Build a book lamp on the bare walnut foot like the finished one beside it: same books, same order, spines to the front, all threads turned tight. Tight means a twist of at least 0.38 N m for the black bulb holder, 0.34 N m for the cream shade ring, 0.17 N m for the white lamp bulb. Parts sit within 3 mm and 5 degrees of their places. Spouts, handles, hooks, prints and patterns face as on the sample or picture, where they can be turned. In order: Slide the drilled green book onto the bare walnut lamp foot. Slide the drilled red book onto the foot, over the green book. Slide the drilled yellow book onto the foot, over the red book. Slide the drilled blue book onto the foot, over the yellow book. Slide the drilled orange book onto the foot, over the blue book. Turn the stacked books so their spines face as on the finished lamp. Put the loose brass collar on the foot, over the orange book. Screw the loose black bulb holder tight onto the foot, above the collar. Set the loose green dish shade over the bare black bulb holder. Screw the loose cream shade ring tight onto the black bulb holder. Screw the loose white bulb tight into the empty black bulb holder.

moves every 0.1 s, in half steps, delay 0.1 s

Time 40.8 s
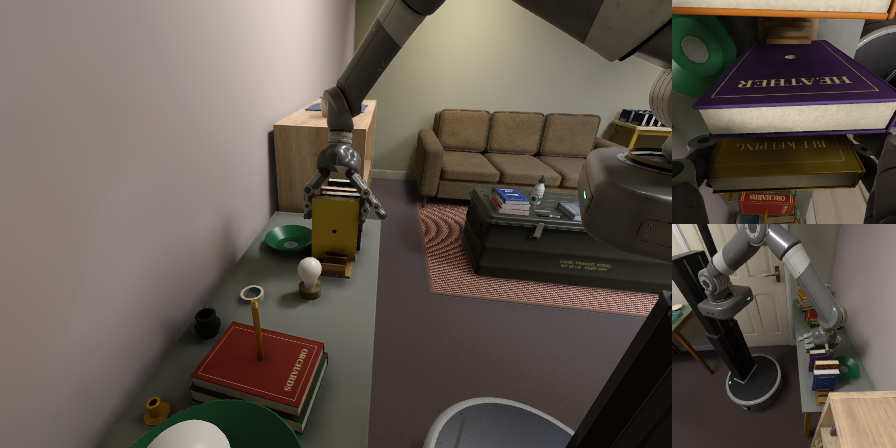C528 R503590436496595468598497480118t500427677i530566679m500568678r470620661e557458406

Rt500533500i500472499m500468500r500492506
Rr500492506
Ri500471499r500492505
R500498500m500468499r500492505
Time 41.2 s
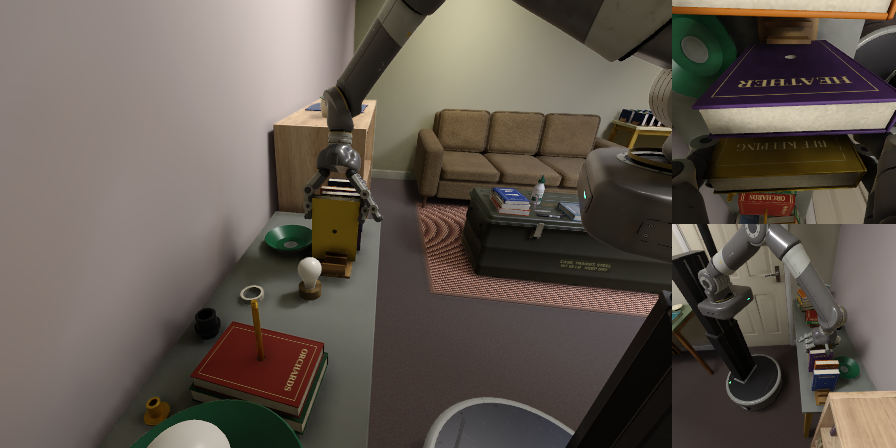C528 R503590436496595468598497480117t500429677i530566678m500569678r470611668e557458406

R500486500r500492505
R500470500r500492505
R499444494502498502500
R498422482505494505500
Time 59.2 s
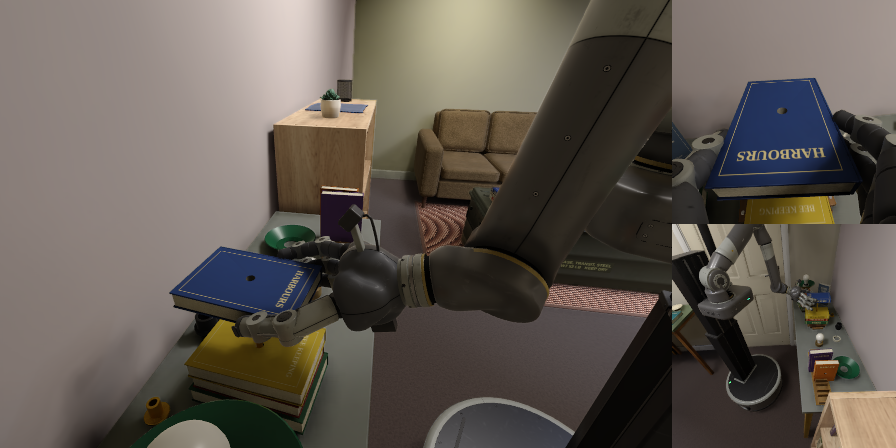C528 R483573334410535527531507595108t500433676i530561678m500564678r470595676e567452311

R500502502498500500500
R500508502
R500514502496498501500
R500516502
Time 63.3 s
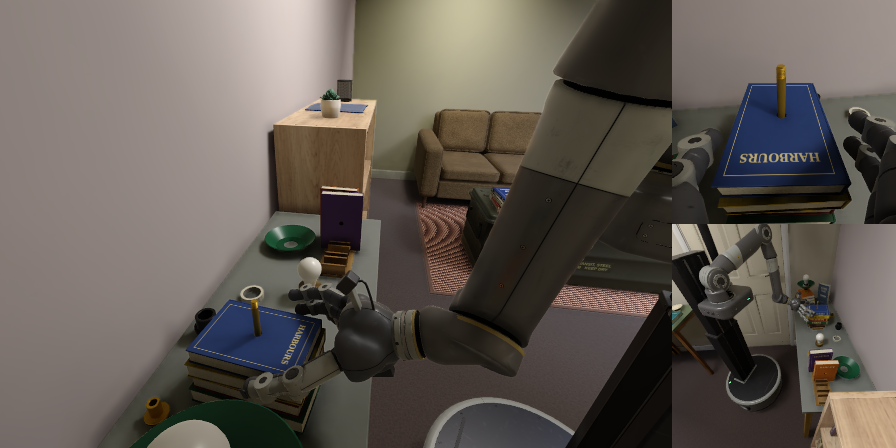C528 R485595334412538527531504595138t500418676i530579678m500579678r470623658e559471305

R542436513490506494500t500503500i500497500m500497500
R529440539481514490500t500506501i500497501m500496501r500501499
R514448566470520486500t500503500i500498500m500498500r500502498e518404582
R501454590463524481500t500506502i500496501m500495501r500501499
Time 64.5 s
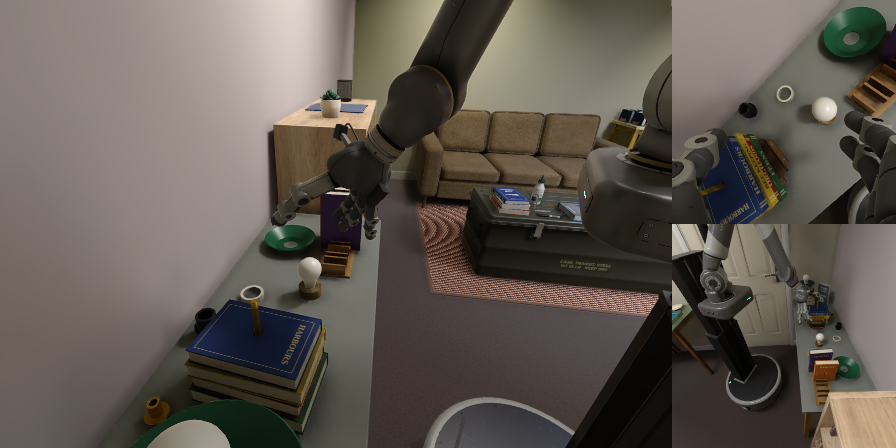C528 R495567383447582520577537553130t500422676i530575678m500575678r470621660e579424361

R515482615473526481500i500501500r500505496
R517488615473526481500
R519494615473524481500r500504496
R517498615471524480500r500502498e475528563
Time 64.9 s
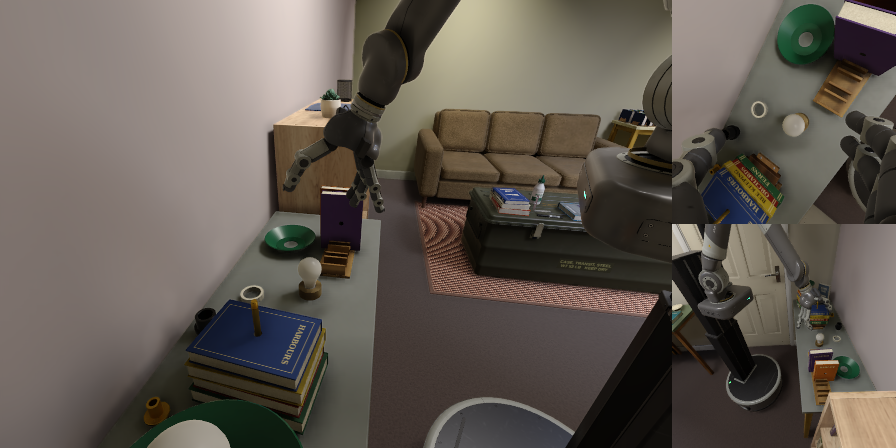C528 R498563409462592511590534528131t500421676i530576678m500576678r470623658e581423373

R516502613467524481500r500501499
R516506609465524481500
R513510606463522479500
R512514602463520481500
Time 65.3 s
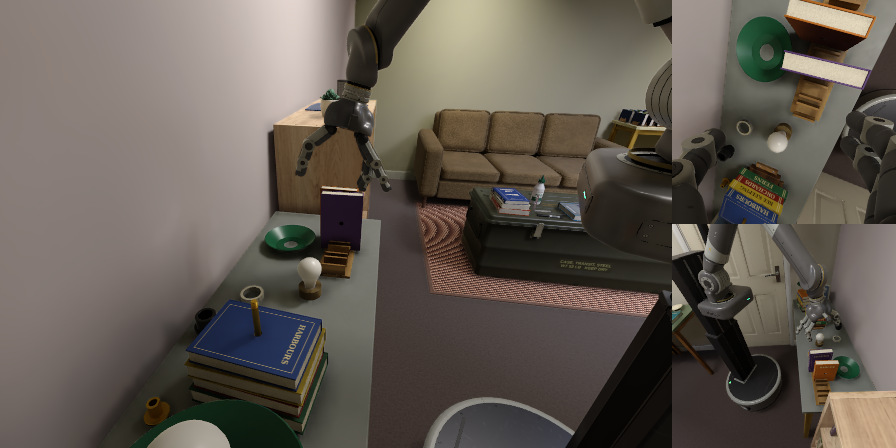C528 R502563434477597493597523503131t500421676i530576678m500576678r470625657e574432388

R511516598462520484500
R511520588464518483500
R509524580466516485500
R504530565471514490500
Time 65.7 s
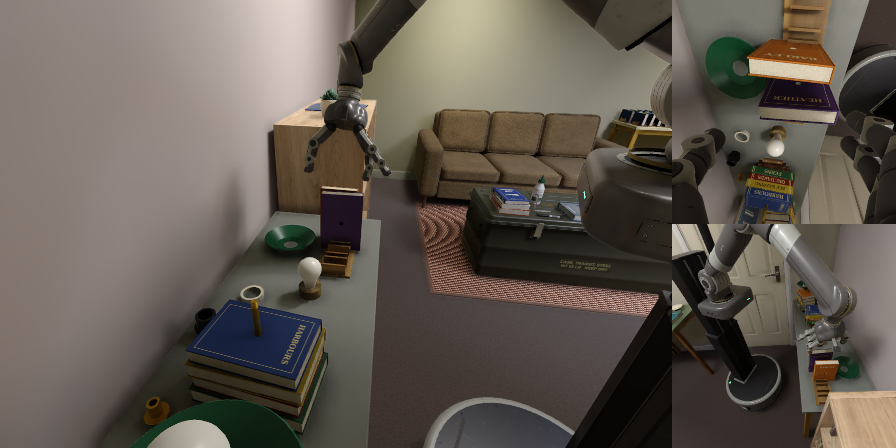C528 R505566456489594469598506484131t500421676i530576678m500576678r470625657e565452410

R502534549480512492500
R502528526487508497500
R500518508
R500510500
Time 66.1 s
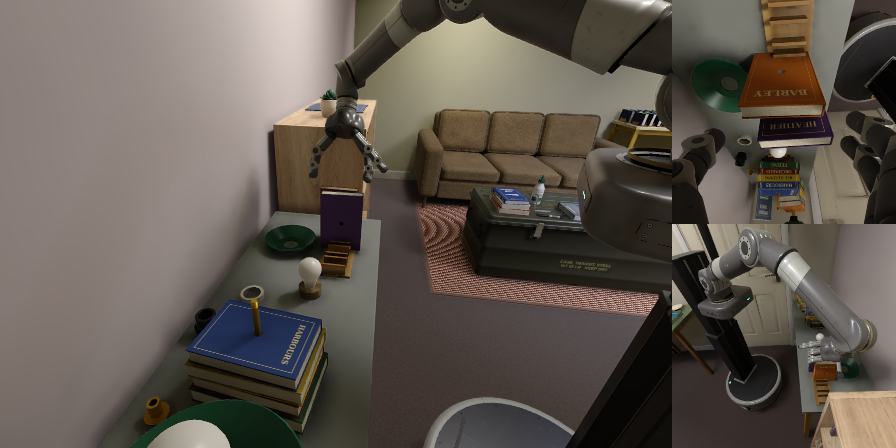C528 R506573467492588454597496475131t500421676i530576678m500576678r470625657e564471424

R500504498500500500500
hold
hold
R500506500
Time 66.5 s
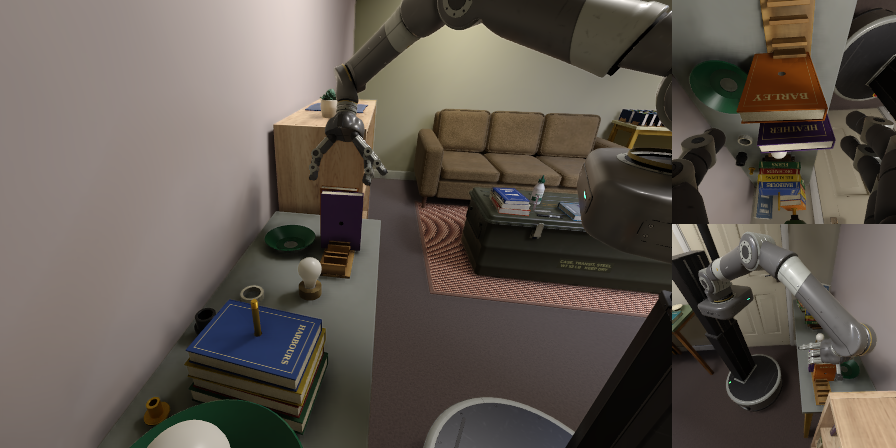C528 R506574467492588454597496475131t500421676i530576678m500576678r470625657e564473425

R500512498
R498522498
R498532498t500501500
R500540500t500505501i500497501m500497501r500498502
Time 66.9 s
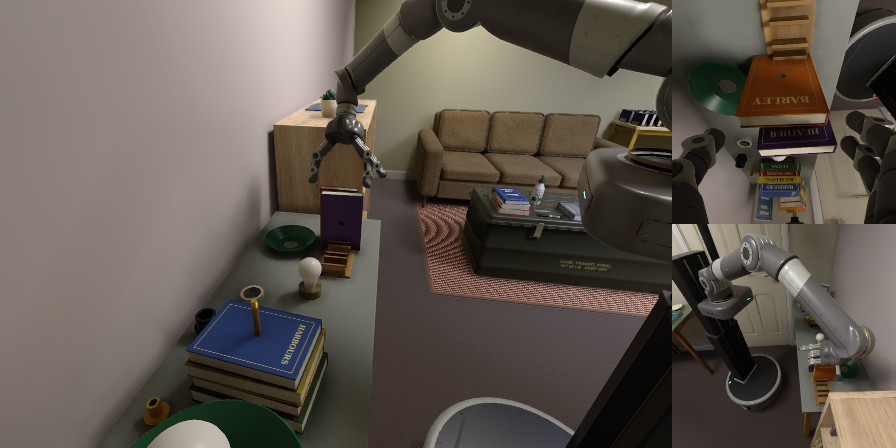C528 R506577467492588454597496475131t500421676i530576678m500576678r470625657e563474425

R500542500502500500500t500502500i500498500m500498500r500499500
R500544500t500505501i500496501m500496501r500498502
R500542500t500510501i500492501m500492501r500494505
R500538500t500498499i500501499m500502499r500501499
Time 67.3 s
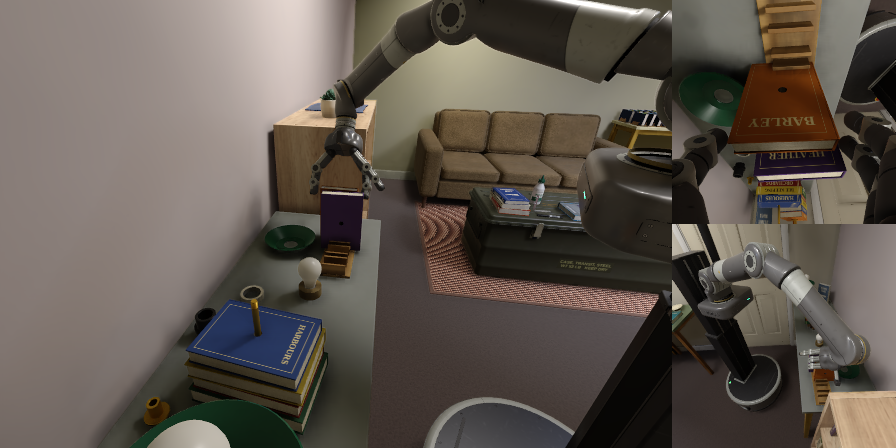C528 R506586467492588454597496475126t500424677i530574679m500574679r470624658e562480427

R500530502t500502500i500498500m500499500r500499500
R500520500t500495499i500504499m500504499r500504496
R500512500r500503498
hold
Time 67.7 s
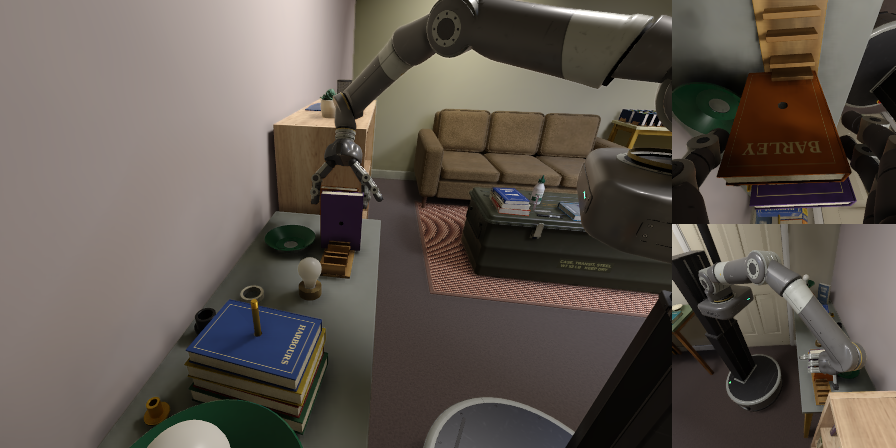C528 R506593467492588454597496475122t500426677i530572679m500572679r470622659e561484428

hold
R500500500
Rt500505500i500496500m500496500
Rt500513500i500488500m500489500
Ri500488500m500489500
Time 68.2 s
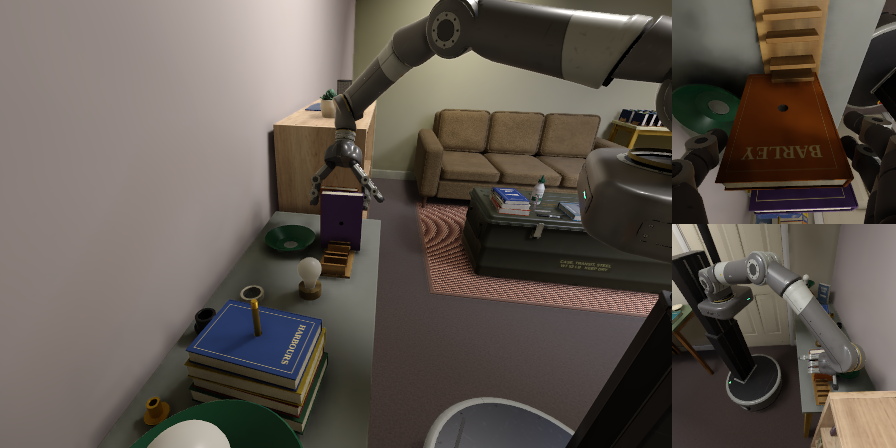C528 R506594467492589454597496475125t500425676i530573678m500573678r470625657e561485428

Ri500488500m500489500
Rt500497500i500488500m500501500
Rt500498500i500496500m500496500
Rt500514501i500489500m500487500r500496503
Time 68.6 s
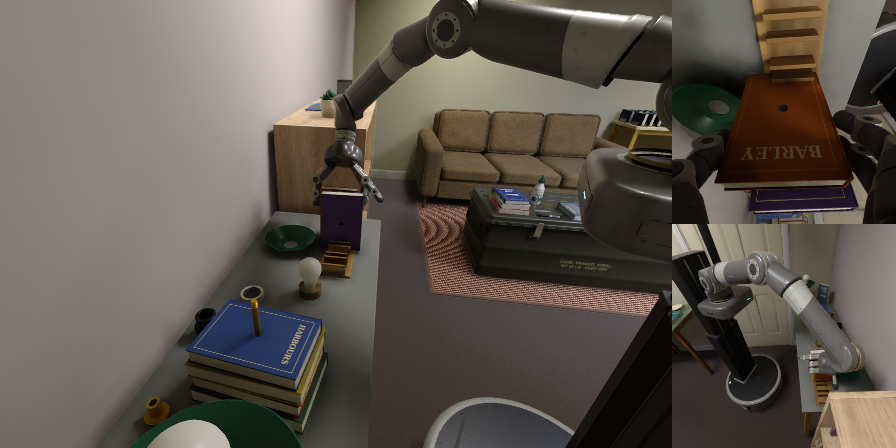C528 R506594467492589454597496475109t500432676i530561678m500564678r470625657e561485428

Rt500530500i500482500m500477500r500493506
Rt500533499i500478499m500476499r500493506
Rt500535498i500473498m500471498r500492506
Rt500534497i500472498m500470498r500492506
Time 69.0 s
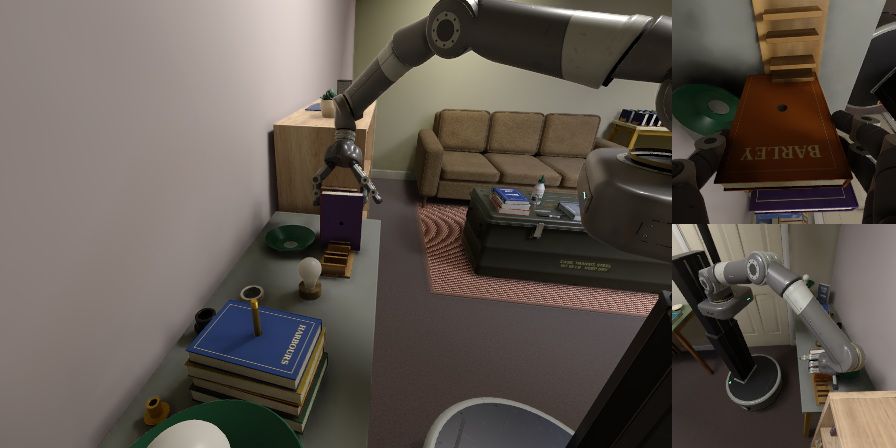C528 R506594467492589454597496475105t500434676i530560678m500562678r470619662e561485428

Rr500492506
Rr500492505
R500496500r500492505
R500486500r500493504
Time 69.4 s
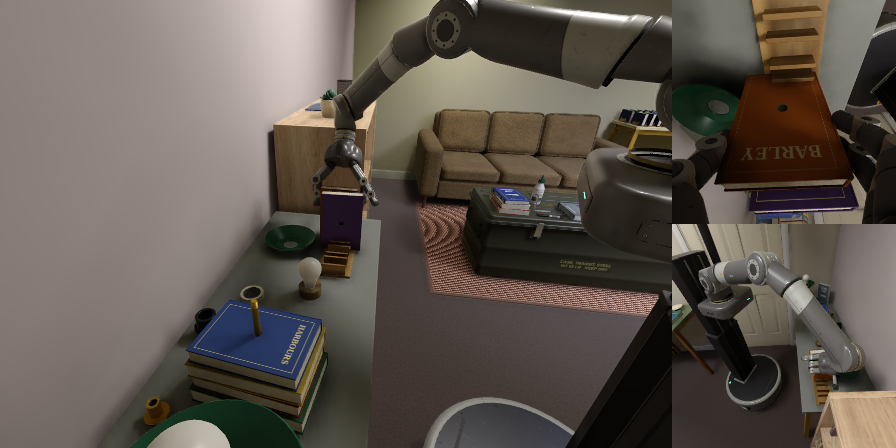C528 R506594467492589454597496475104t500435676i530560678m500562678r470610669e561485428

R500468500r500493504
R500438500
R500410500r500495502
R500390500
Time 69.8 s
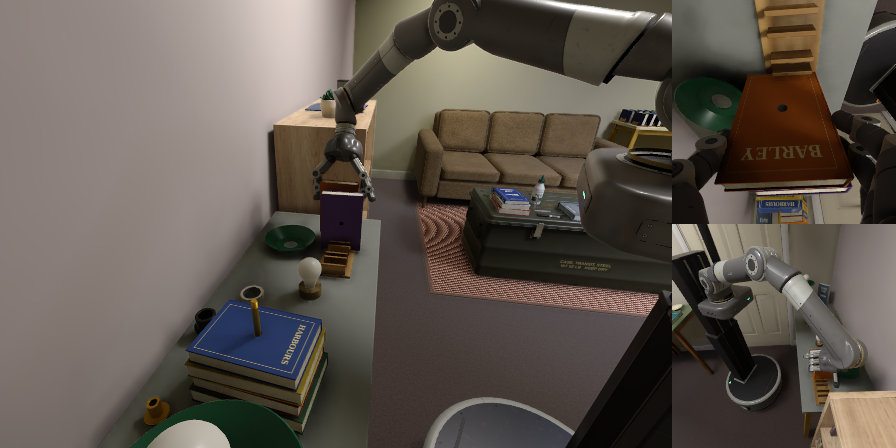C528 R506587467492589454597496475104t500435676i530560678m500562678r470601674e562480426

R500380500r500497501
R502376498r500496502
R499378496500498500500
R496390482501494504500
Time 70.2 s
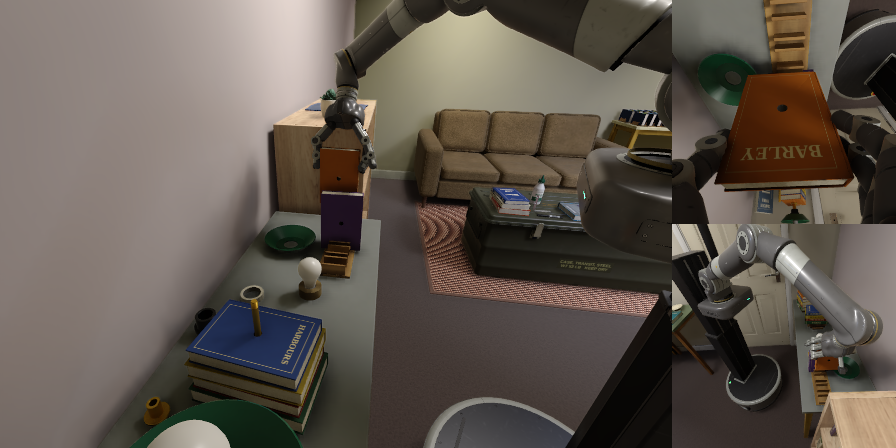C528 R506562467492589455597496475104t500435676i530560678m500562678r470597675e565466422

R491408467504488509500
R483430442511480514500
R476452419517474521500e524412433
R472474400520468526500e535410425
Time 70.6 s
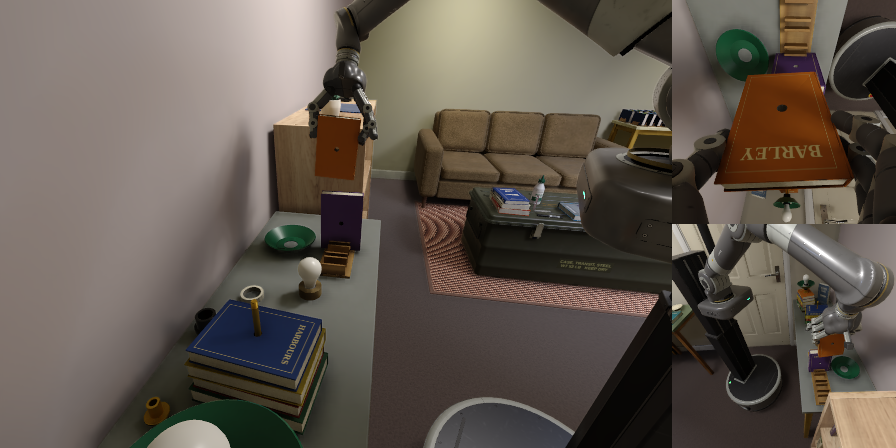C528 R504542459489590458599504483104t500435676i530560678m500562678r470594677e569451413

R472488389525464529500
R471496387527464529500
R472500389529466529500
R473502393533468530500
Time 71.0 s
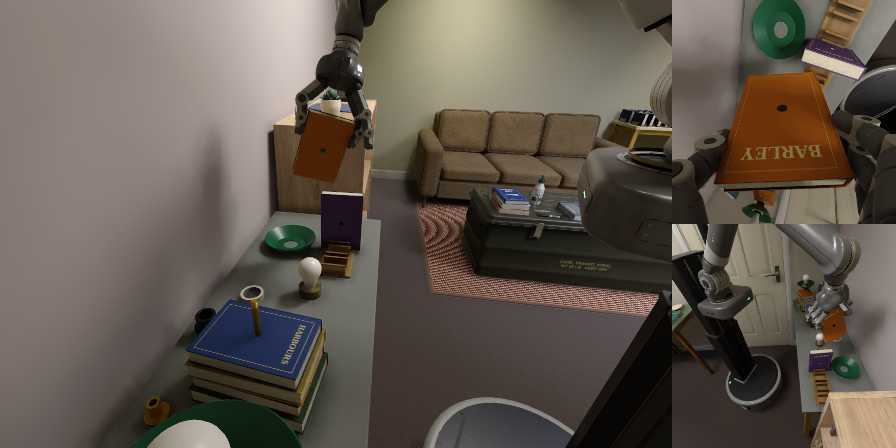C528 R497539436478593471596526512104t500435676i530560678m500562678r470594677e577432395

R476504397535472529500
R478506400535476529500
R479512402537478529500
R482516406537480527500
